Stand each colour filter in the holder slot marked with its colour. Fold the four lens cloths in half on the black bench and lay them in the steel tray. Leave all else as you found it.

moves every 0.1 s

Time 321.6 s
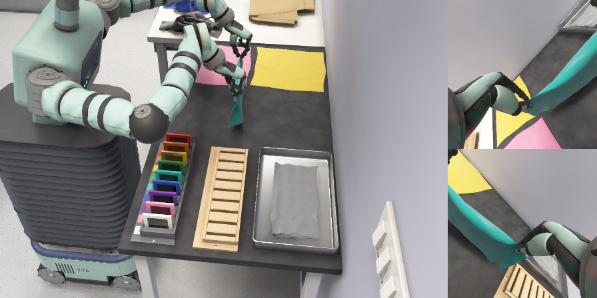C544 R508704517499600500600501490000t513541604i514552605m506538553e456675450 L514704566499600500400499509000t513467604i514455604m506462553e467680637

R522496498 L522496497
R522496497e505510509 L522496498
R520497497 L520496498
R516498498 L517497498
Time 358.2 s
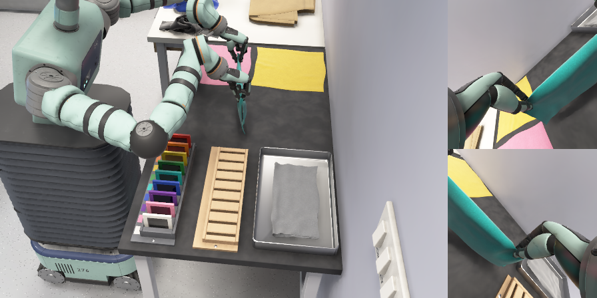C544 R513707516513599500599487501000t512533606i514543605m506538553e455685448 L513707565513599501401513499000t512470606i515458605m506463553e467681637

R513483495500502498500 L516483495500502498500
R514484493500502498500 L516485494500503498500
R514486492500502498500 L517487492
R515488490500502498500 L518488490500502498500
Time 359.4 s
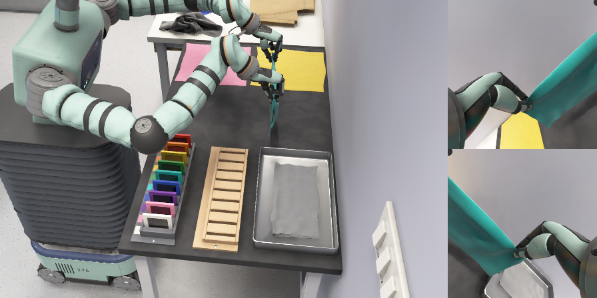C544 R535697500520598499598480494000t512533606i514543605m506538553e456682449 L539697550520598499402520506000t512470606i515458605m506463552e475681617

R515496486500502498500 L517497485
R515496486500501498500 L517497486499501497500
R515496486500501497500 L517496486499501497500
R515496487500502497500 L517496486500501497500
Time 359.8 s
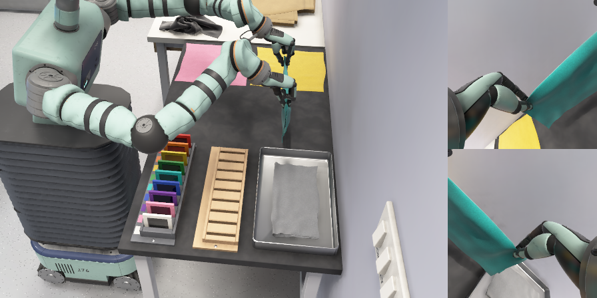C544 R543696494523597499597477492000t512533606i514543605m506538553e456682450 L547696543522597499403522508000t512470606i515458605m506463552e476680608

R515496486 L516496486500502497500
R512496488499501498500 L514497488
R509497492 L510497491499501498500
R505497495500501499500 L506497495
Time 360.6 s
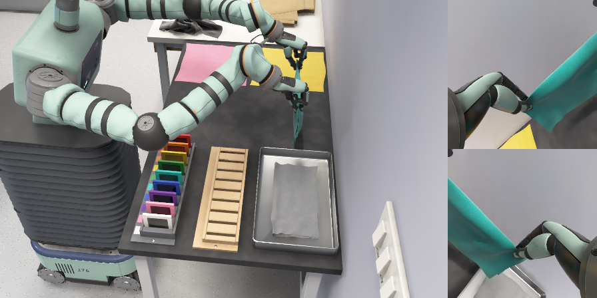C544 R549695489525597498596475490000t512533606i514543605m506538553e457682451 L554695538525597498404526510000t512470606i515458605m506463552e476678599

R499498500
hold
hold
hold
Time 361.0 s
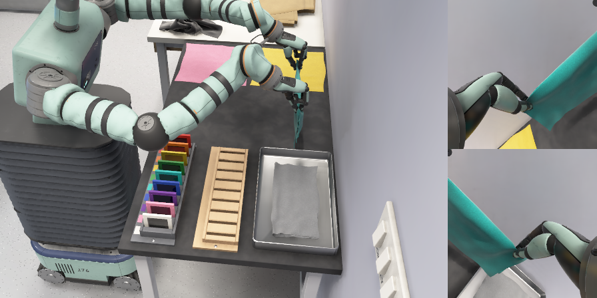C544 R549695489525597498596475490000t512533606i514543605m506538553e457682451 L554695538526597498404526510000t512470606i515458605m506463552e476678599

R498498502 L497499502
hold
L498498501
hold
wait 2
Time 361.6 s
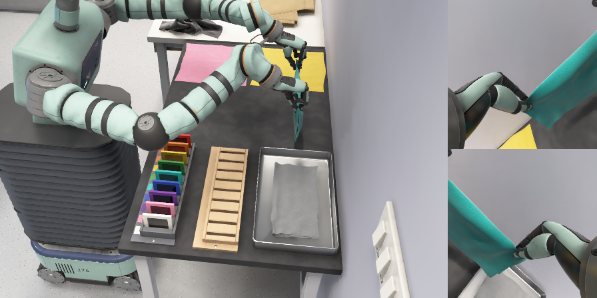C544 R549695489525597498596475490000t512533606i514543605m506538553e457682452 L554695538526597498404526510000t512470606i515458605m506463552e476678599

hold
B501497500
B503489500
B505477500
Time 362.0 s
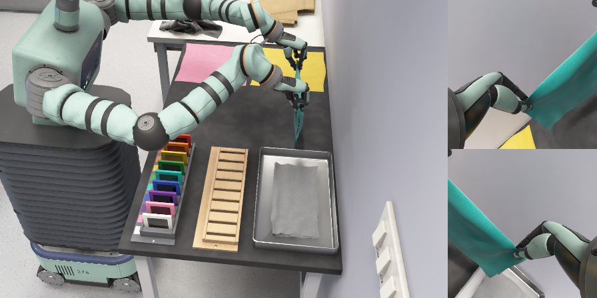C544 R550695487525597497596474490000t512533606i514543605m506538553e457682449 L555695536526597497404526509000t512470606i515458605m506463552e477678597

B508465500
B511455501
B513447501
B514442500
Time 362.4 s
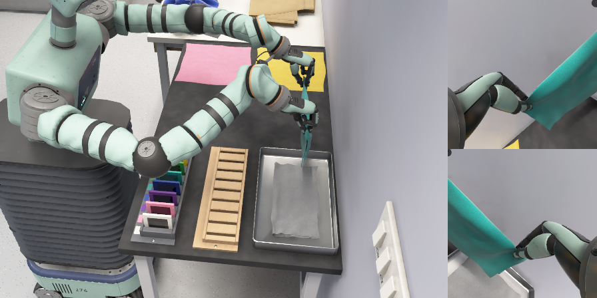C544 R553695464525597498596475490000t512533606i514543605m506538553e460682430 L558696513526597498404526510000t512470606i515458605m506463552e479678577

B515439500
L498498501 B515439501
B513443501
B512448500
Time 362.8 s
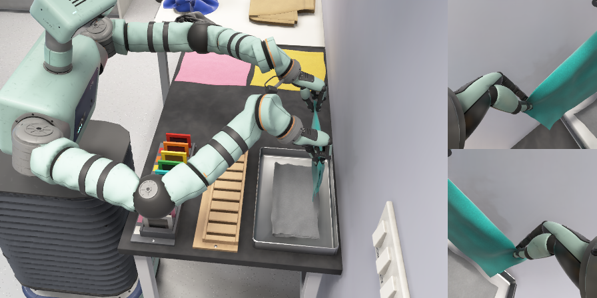C544 R557696438525597498596475490000t512533606i514543605m506538553e464682404 L561696486525597498404525509000t512470606i515458605m506463552e483678551

B511456500
B508466500
B505477500
B503489500
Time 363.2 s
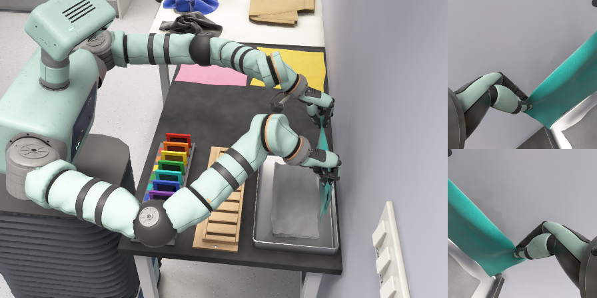C544 R558695424525597498596475490000t512533606i514543605m506538553e466682388 L563696473526597498404526509000t512470606i515458605m506463552e485679536

hold
hold
hold
hold
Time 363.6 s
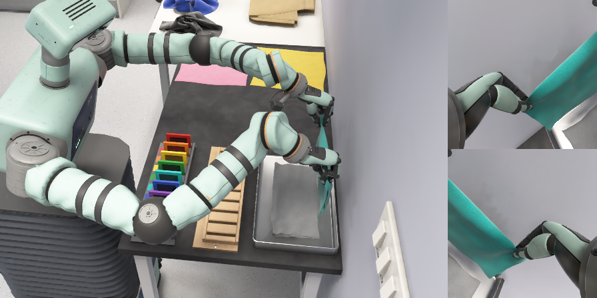C544 R558695425525597498596474491000t512533606i514543605m506538553e466682387 L563696474526597498404526509000t512470606i515458605m506463552e485678535

hold
hold
hold
hold
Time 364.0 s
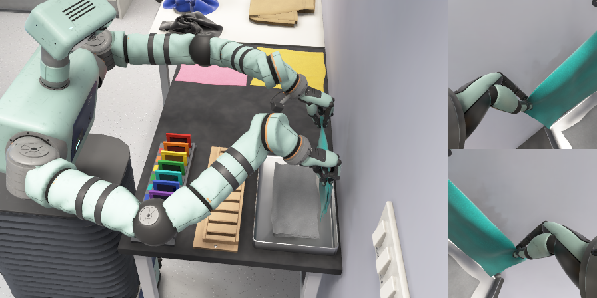C544 R558695425525597498596475490000t512533606i514543605m506538553e466682387 L563696474526597498404526509000t512470606i515458605m506463552e485678535

hold
hold
hold
hold
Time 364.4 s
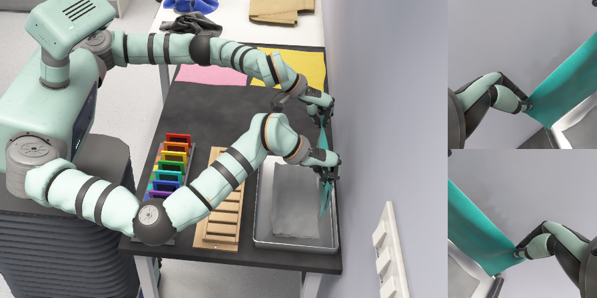C544 R558695425525597498596475490000t512533606i514543605m506538553e466682387 L563696474526597498404526509000t512470606i515458605m506463552e485678535

hold
hold
R499500500 L499500501
R500502500 L499502501
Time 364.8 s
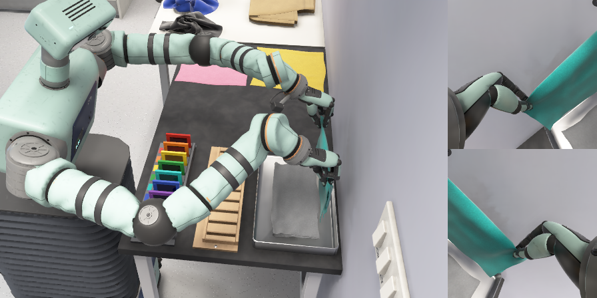C544 R559696425525597498596475491000t512533606i514543605m506538553e466682387 L563696474526597498404526509000t512470606i515458605m506463552e485679535

R501504501 L500504500
R501507501 L502507500
R502511500 L503511501
R504513500 L503514501
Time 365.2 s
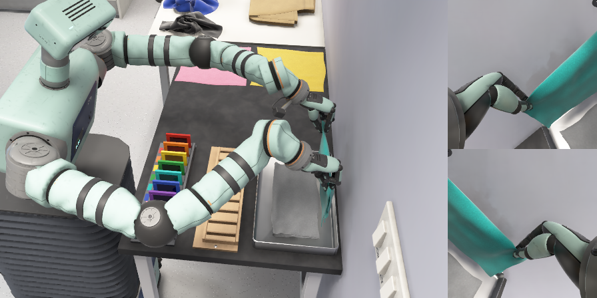C544 R560700425525597498596475490000t512533606i514543605m506538553e466684388 L565701474525597498404526509000t512470606i515458605m506463552e485681534

R504514500 L503515501
R502515501 L501515500
R499516501500499499500 L499515501
R496515501 L496515501
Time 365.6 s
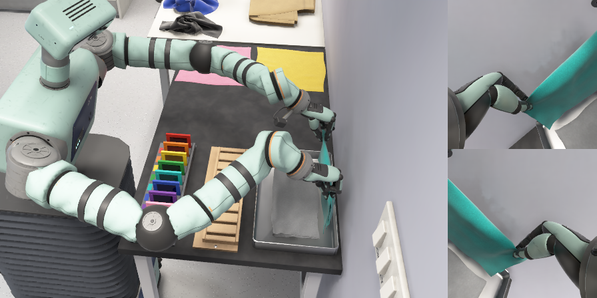C544 R561708425526597498596474491000t512533606i514543605m506538553e466688388 L566708474526597498404526509000t512470606i515458605m506463552e485684534

R493514500500500501500 L493514501
R491513501500500502500 L490513501499500502500
R489512502500500503500 L488512502500500503500
R487511502500500503500 L488510502500500503500
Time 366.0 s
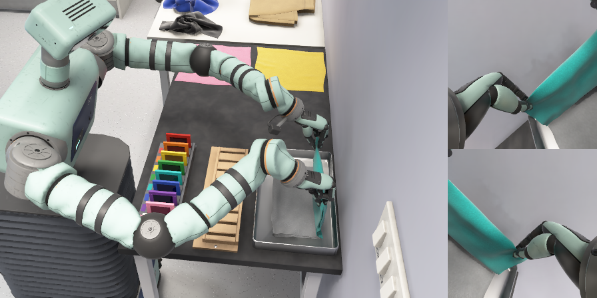C544 R557714425523597498597477491000t512533606i514543605m506538553e465691386 L562715474523597498403523509000t512470606i515458605m506463552e485689537

R487510501500500503500 L487510502500500503500
R487510501500500503500 L486510502500500503500
R486510502500500503500 L486510502501500504500
R486510502501500504500 L487510502501500504500
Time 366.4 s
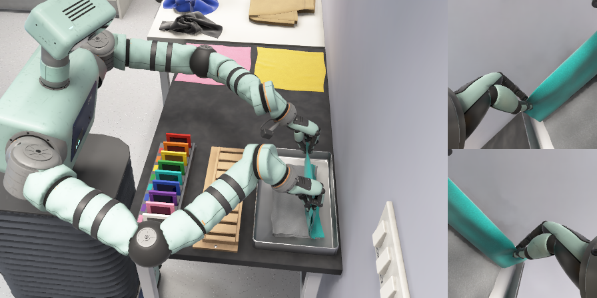C544 R552720425518598498598481491000t512533606i514543605m506538553e463694383 L556720474518598499402518509000t512470606i515458605m506463552e484692539

R487510502501500504500 L487510502500500503500e500503503
R487511502500500503500 L487510502500500503500
R487510501500500503500 L487510502500500504500
R487510501500500504500 L487511501500500504500
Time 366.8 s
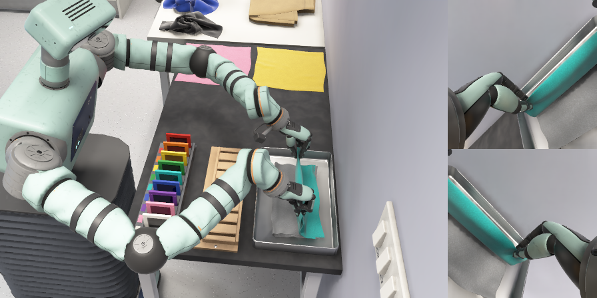C544 R546725426514599499599486491000t512533606i514543605m506538553e461696381 L551725475513599498401513509000t512470606i515458605m506463552e484694542

R487510502500500504500 L487510501500500503500
R487510502501500503500 L487510502501500503500
R487510502501500503500 L487510502501500503500
R487510501500500503500 L487510502500500503500
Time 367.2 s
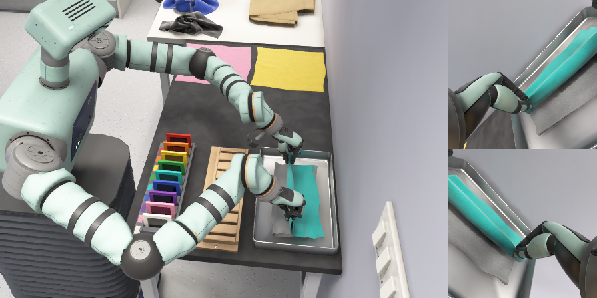C544 R541731427509600499599491491000t512533606i514543605m506538553e459699379 L545731475509600499401509509000t512470606i515458605m506463552e483697544

R487510501500500503500e498502497 L487511502500500504500
R487511502500500504500 L487510502500500504500
R489509502 L489508501
R492506501500500502500 L492507501500500501500
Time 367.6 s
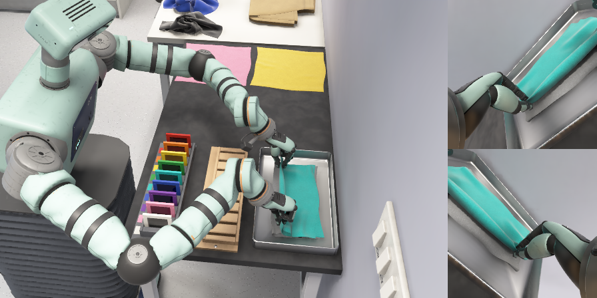C544 R536736427505600499599495491000t512533606i514543605m506538553e457700377 L541736476505600499401505509000t512470606i515458605m506463552e482700546

R495504501 L494504501501500501500
R496502501 L496501501500500501500
L498500500500500501500
hold
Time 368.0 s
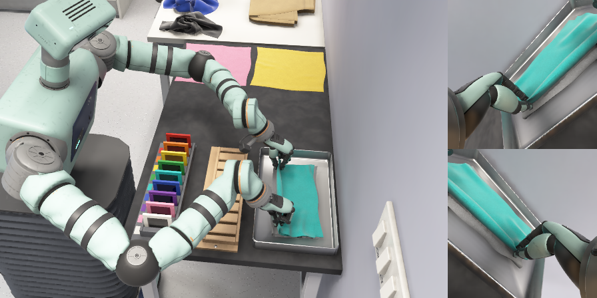C544 R535737427504600499600496491000t512533606i514543605m506538553e457701376 L539737476503600500400503509000t512470606i515458605m506463552e482701546

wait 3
Rt502516495
R499497500t501510497i501492497m500499502 L498497501t501490497i501506498m500500502
R498497500t501498499i499504500m500500505 Lt501500498i499494500m500500505
R497497501t501491498i499513500m500499508 L497497501t500506499i498486501m500500507
R495497501t501489498i499513499m499499507 L495497501t500508499i497483500
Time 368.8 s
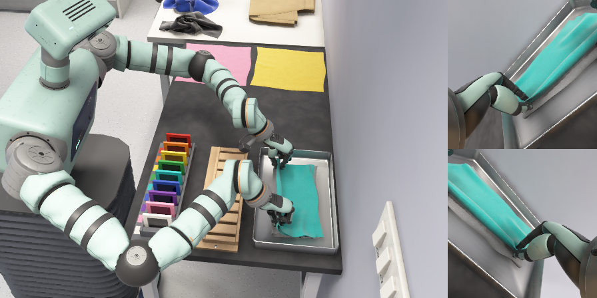C544 R535737427504600499600496491000t512531605i513547605m506537558e457701376 L539737476503600500400503509000t513471604i514454606m506463557e482700546

R493496501 L493497501m500500505
R492496501t500495500i499504500m500500502 L492496501t500503500i500495499m500501503
R492495501 L492495501t500501500
R492494501t500500501 L492494501i500502500
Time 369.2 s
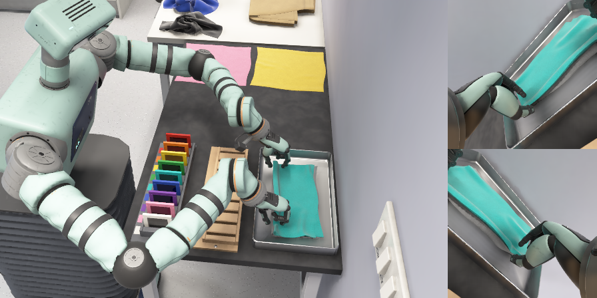C544 R532735427504600499599496491012t512522604i512557605m505536562e456700375 L536736476504600500400504509012t513478604i513443605m506463562e482700547

R492492502t500501500i500499500 L492492502i500501500
R493490501 L493490502
R494489501 L494488501
R496487501 L495487500
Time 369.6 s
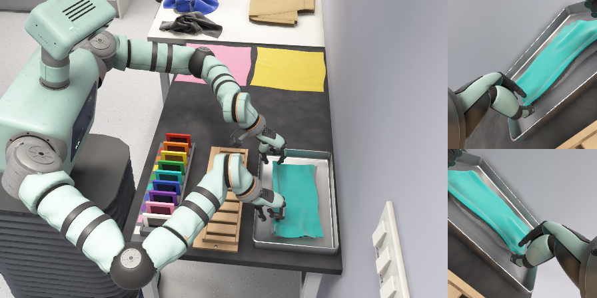C544 R529732428504600499600496491011t512523604i512556605m506536562e455698373 L534732477504600500400504509011t513478604i513444605m506464562e482699549

R497486501 L496487500
R497490501 L498491501
hold
hold
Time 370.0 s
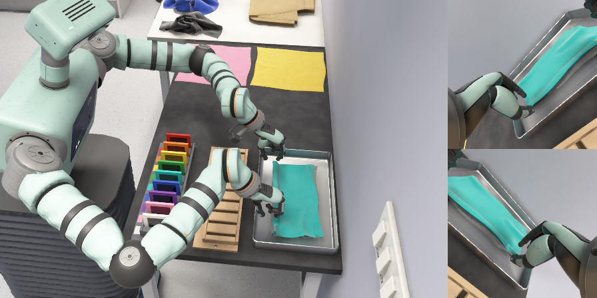C544 R528729428504600500600496491011t512523604i512556605m506536562e455696373 L533729477503600500400503509011t513478604i513444605m506464562e482697549

hold
hold
R500496502t500496500i500503500 L499495502t500503500i500497500
R502493505t500491500i500509500 L501492505t500509500i500491500
R504488511 L503488511t500508500i500492500
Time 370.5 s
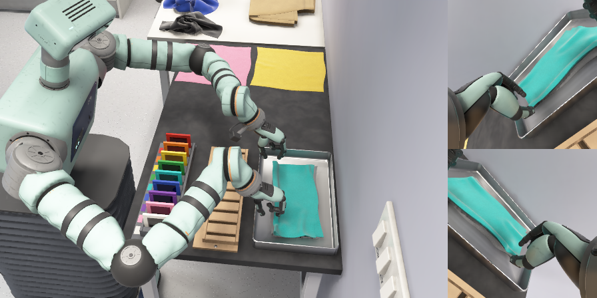C544 R529728428504600499600496491016t512519604i513559605m506537562e456696374 L533727477503600500400503509016t512481604i513440605m506464562e482696549

R505485518 L505485517
R508488526500500500500 L508487527
R510491534 L510492535
R511494538500500500500 L511495538
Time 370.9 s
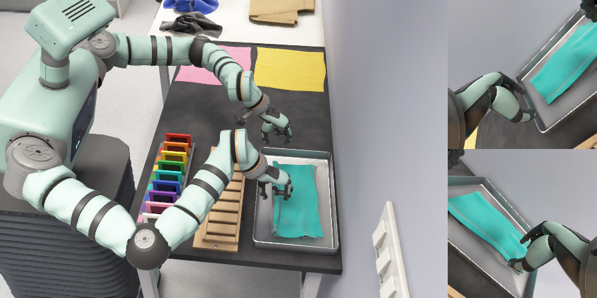C544 R533723439503600500600497491024t512514604i512565605m506537562e463694383 L537723488503600500400503509024t512486604i513435605m506464562e481694558

R511497539 L511497539
R510497538500500500500 L511497538
R510497538 L511498538
R510497538501500500500 L511498538500500501500
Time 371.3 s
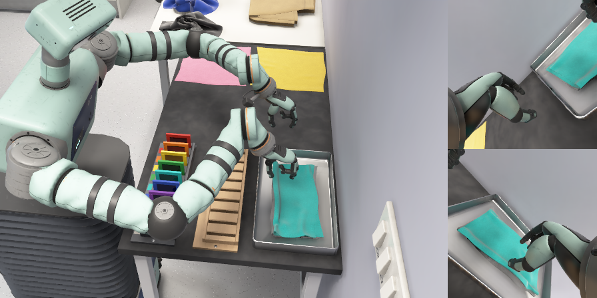C544 R538722456502600499600498491024t512514604i512565605m506537562e470692399 L542722506503600500400503509024t512486604i513435605m506464562e476694569

R510498537 L511497537
R508498531 L509497531
R506497523 L507497524
R504498515500501499500 L504498516
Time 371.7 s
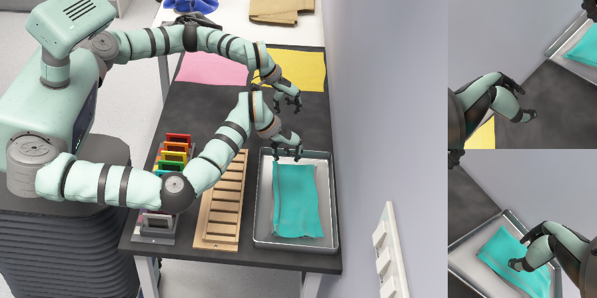C544 R542722471501600500600499491024t512514604i512565605m506537562e473691414 L547722520502600499400502509024t512486604i513435605m506464562e473693576

R502498508 L501498508
R500498503 L500498504
hold
hold
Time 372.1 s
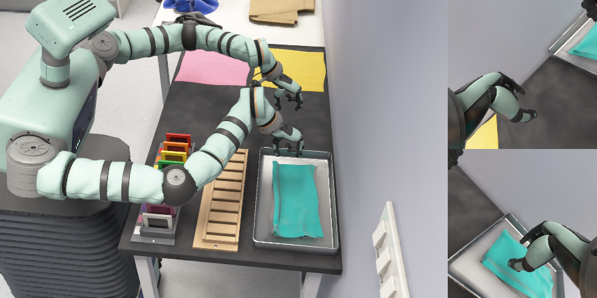C544 R543722473502600500599498490024t512514604i512565605m506537562e473690417 L548722523502600499400502509024t512486604i513435605m506464562e472693578

hold
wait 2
R498498497 L499498497
hold
hold
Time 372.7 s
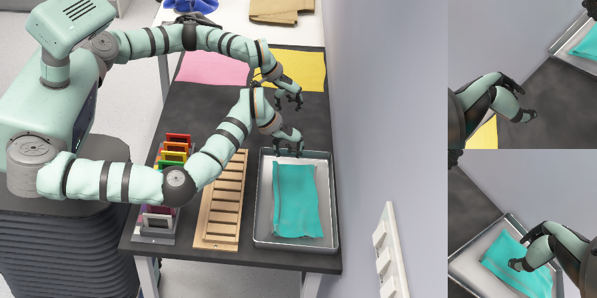C544 R543722473502600500599498490024t512514604i512565605m506537562e473690416 L548722522502600500400502509024t512486604i513435605m506464562e472693577

hold
hold
B500505500
B500513500
B500522500
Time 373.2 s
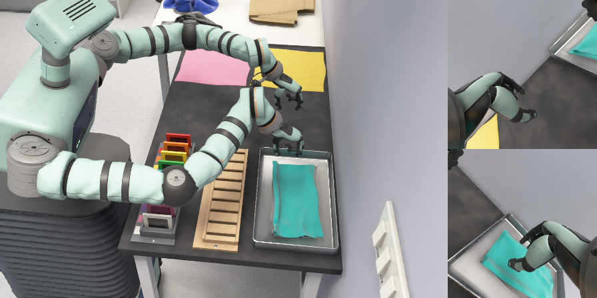C544 R543722474502600500599498490024t512514604i512565605m506537562e473690419 L548722524502600500400502509024t512486604i513435605m506464562e472693580

R499499503 B499531500
B499539500
B499546501
B499553501
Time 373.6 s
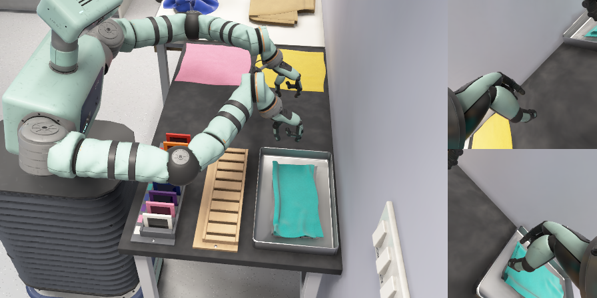C544 R545722492502600500599498490024t512514604i512565605m506537562e475690436 L549722541502600500400502509024t512486604i513435605m506464562e473693597

B500559500
B500563500
B499565501
B499567501
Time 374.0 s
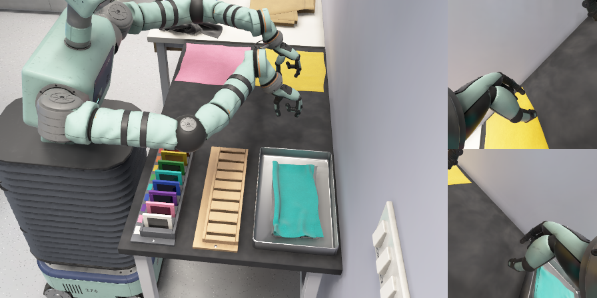C544 R547722520502600500599498490024t512514604i512565605m506537562e477690463 L552722569502600500400502509024t512486604i513435605m506464562e476693624

B499568500
B499567500
B499565501
B499562501
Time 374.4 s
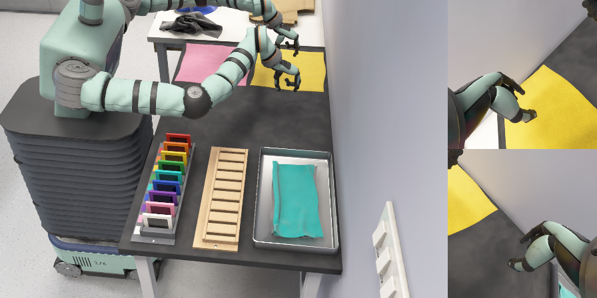C544 R550722550502600500599498490024t512514604i512565605m506537562e480690493 L554722599502600499400502509024t512486604i513435605m506464562e478693654

B499557500
B499551500
B499544501
B500536500
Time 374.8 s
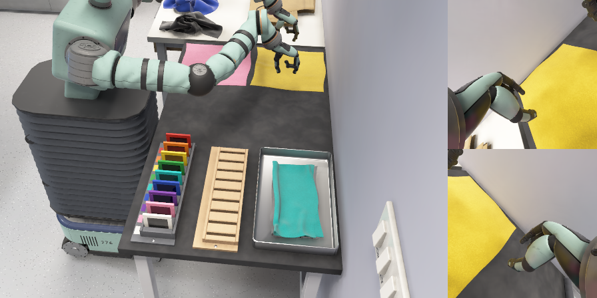C544 R551722573502600500600498490024t512514604i512565605m506537562e481690516 L556722623502600499400502509024t512486604i513435605m506464562e480693677

B500528500
B500520500
B500510500
hold
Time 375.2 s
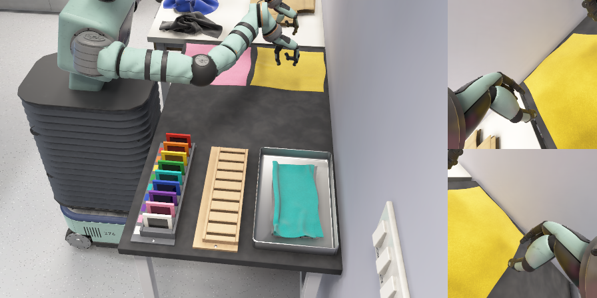C544 R552722582502600500600498490024t512514604i512565605m506537562e482690525 L557722632502600499400502509024t512486604i513435605m506464562e481693686

hold
hold
hold
hold
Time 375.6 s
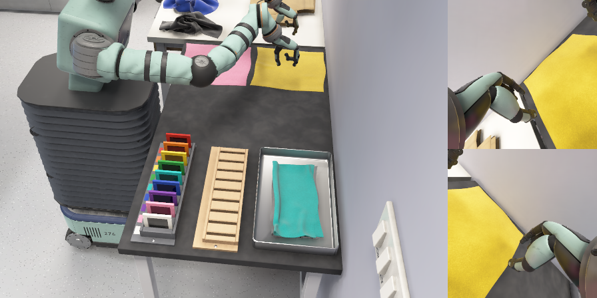C544 R552722581502600500600498490024t512514604i512565605m506537562e482690525 L557722631502600500400502509024t512486604i513435605m506464562e481693686

R499500499 L499500500
R499502498 L500501498
R499505497500501500500 L501504496500501500500
R500508497500502500500 L503508496500502500500
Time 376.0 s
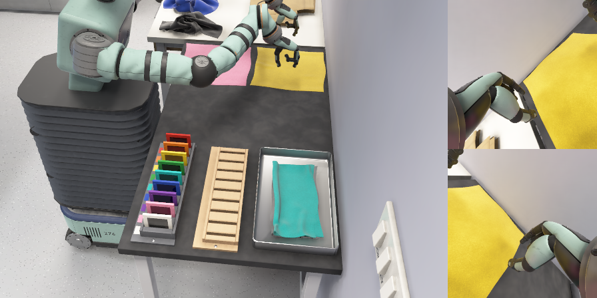C544 R552724581502600500599498490024t512514604i512565605m506537562e482691525 L557724631502600499400502509024t512486604i513435605m506464562e481694685

R501511497500502500500 L504512496500502500500
R501514497500502500500 L505514496500502500500
R501516496500502500500 L505515496500503500500
R501516496500502500500 L505516496500503500500
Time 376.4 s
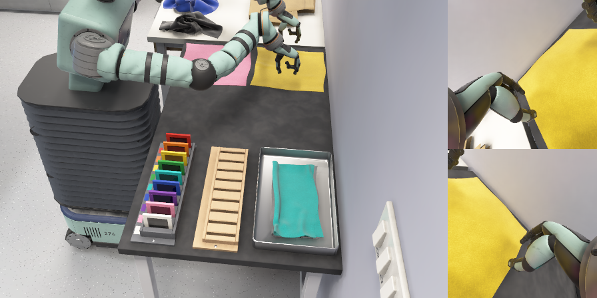C544 R554731580501600499599498486024t512514604i512565605m506537562e482694525 L560730629502600499401502513024t512486604i513435605m506464562e481698683

R501516497 L504516497
R500515498 L502516498
R499513499 L500513499
R499510499 L499510499
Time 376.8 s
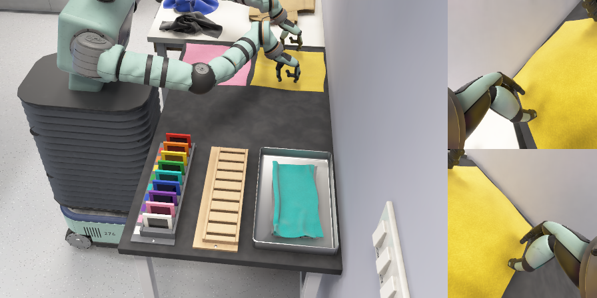C544 R554738580501600499599499486024t512514604i512565605m506537562e481698526 L562738629501600499401501515024t512486604i513435605m506464562e481701681

R499505499 L499506499
R498502499 L499503499
R498501499
hold
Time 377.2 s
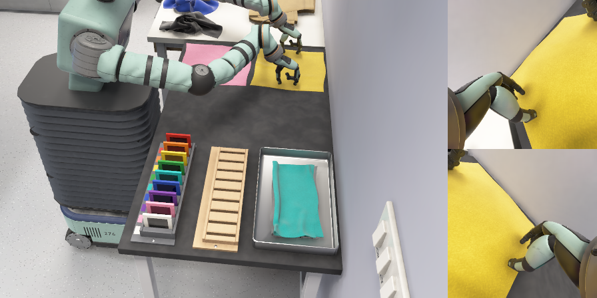C544 R554740580501600499599498485024t512514604i512565605m506537562e481699526 L562741628501600499401502515024t512486604i513435605m506464562e481703681

hold
hold
hold
hold
L499498500
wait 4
R498499499 L499500499
R498500499 L499501499
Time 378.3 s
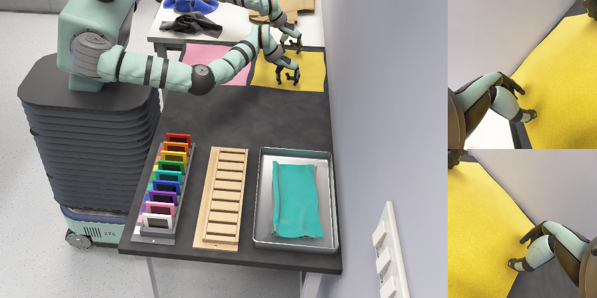C544 R554741580501600499599498486024t512514604i512565605m506537562e481699526 L562741629502600499401502515024t512486604i513435605m506464562e481703681

R499500499 L498502499
R499500499 L498502500
L499502500
R499501499
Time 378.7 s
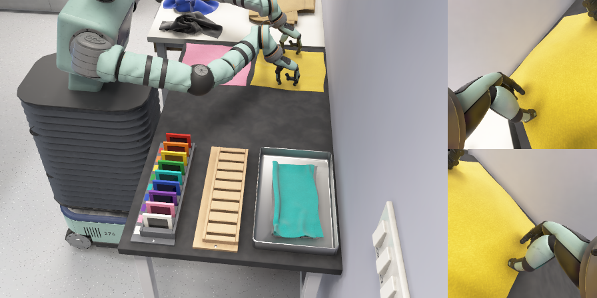C544 R554741579501600500599498485024t513514604i512565605m506537562e481699526 L562741629501600499401502515023t512485604i513435605m506464562e481703681

Lt501502501
hold
Rt500499501
R500502499
hold
R499502499t500499500 Lt501503500
